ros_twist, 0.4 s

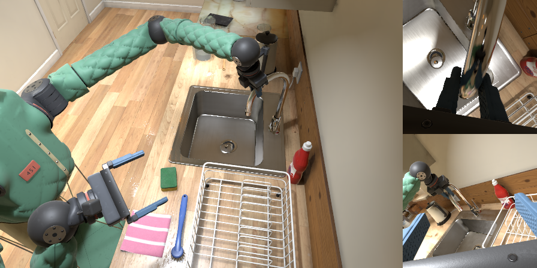R 648 -142 605, 74 67 -7, 60 -71 -38, 110. L 894 348 481, 28 25 -92, 66 -75 0, 23. Camera 819 -440 1130, -11 64 -76, 99 16 -1

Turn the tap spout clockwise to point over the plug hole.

right_twist: {linear: {x: 0.000, y: 0.002, z: 0.000}, angular: {x: 0.00, y: 0.00, z: 0.00}}
right_gripper: {position: 0.110}
left_twist: {linear: {x: -0.056, y: 0.094, z: 0.000}, angular: {x: -0.01, y: -0.01, z: -0.68}}
left_gripper: {position: 0.000}
